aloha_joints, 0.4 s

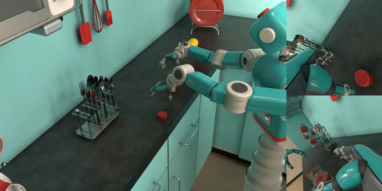R joints 11 60 31 53 131 -85 4, 318 -392 969, 26 96 -7, 97 -26 0, 63, tips 10 -8 81, 14 68 83, 3 69 83, -8 70 80, -19 69 67. L joints 100 -17 -84 45 74 -56 23, 426 -174 959, 6 -6 -100, -73 68 -9, 59, tips 10 4 82, 14 -65 83, 3 -65 83, -8 -66 81, -18 -65 69. Torso joints 306. Camera 705 730 1635, -18 -80 -58, -96 26 -6
[1.738, -0.290, -1.462, 0.788, 1.284, -0.984, 0.397, 0.93, 0.010, 0.004, 0.082, 0.014, -0.065, 0.083, 0.003, -0.065, 0.083, -0.008, -0.066, 0.081, -0.018, -0.065, 0.069, 0.199, 1.051, 0.534, 0.929, 2.283, -1.485, 0.075, 1.00, 0.010, -0.008, 0.081, 0.014, 0.068, 0.083, 0.003, 0.069, 0.083, -0.008, 0.070, 0.080, -0.019, 0.069, 0.067, 0.306]

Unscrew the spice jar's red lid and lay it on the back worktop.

[1.749, -0.301, -1.449, 0.768, 1.292, -0.994, 0.382, 0.92, 0.010, 0.004, 0.082, 0.014, -0.065, 0.083, 0.003, -0.066, 0.083, -0.008, -0.066, 0.080, -0.019, -0.065, 0.070, 0.305, 1.136, 0.486, 0.817, 2.291, -1.554, 0.099, 1.00, 0.009, -0.008, 0.081, 0.014, 0.069, 0.082, 0.003, 0.070, 0.083, -0.008, 0.070, 0.080, -0.019, 0.069, 0.067, 0.306]
